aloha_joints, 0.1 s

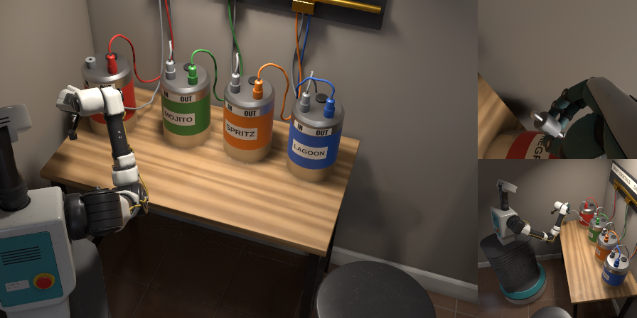R joints 52 14 105 -151 90 124, 637 -152 919, 56 -28 -78, 56 82 10, 16, tips 16 30 124, 24 63 125, 5 59 125, -10 41 57, -22 41 52. Torso joints 180. Base. Camera -1011 -217 2242, 69 -20 -69, -25 -97 3
[0.912, 0.241, 1.835, -2.634, 1.564, 2.168, 0.16, 0.016, 0.030, 0.124, 0.024, 0.063, 0.125, 0.005, 0.059, 0.125, -0.010, 0.041, 0.057, -0.022, 0.041, 0.052, 0.180, 0.000, 0.000, 0.000]

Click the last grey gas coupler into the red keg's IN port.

[0.960, 0.257, 1.855, -2.638, 1.494, 2.081, 0.01, 0.018, 0.057, 0.114, 0.022, 0.050, 0.120, 0.005, 0.047, 0.119, -0.010, 0.042, 0.056, -0.022, 0.042, 0.051, 0.180, 0.000, 0.000, 0.000]
